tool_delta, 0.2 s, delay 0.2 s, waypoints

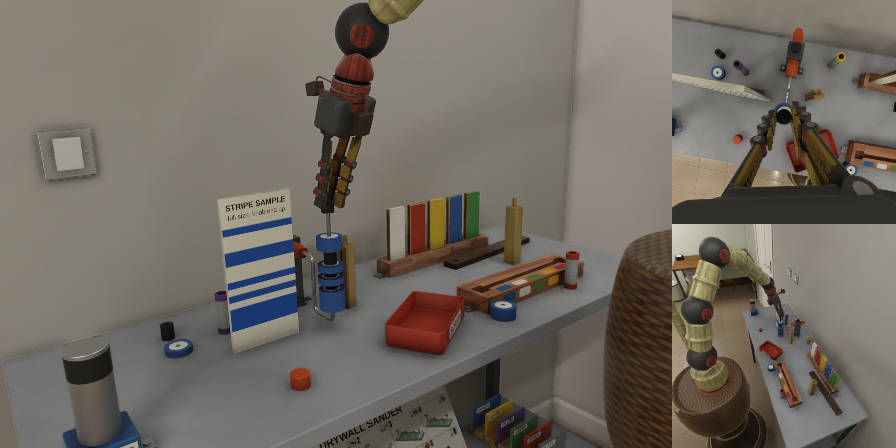R -22 188 927, -23 95 23, 68 -1 73, 22. Camera 442, -1 25 97, 100 4 0

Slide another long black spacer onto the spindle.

R497500509500500501495
